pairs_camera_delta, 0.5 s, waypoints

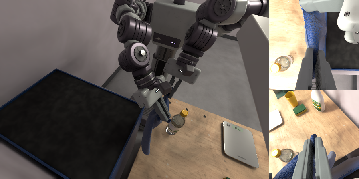R 108 101 399, 49 84 22, -67 53 -52, 7. L 123 31 464, -36 86 37, -82 -47 31, 8. Camera 613, 9 -65 -76

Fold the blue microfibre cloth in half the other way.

R: position x=-86 y=-31 z=+26 rotation rx=-0.1 ry=+0.2 rz=+0.1 grip=-3 | L: position x=-85 y=-37 z=+19 rotation rx=+0.0 ry=+0.7 rz=+0.5 grip=-3
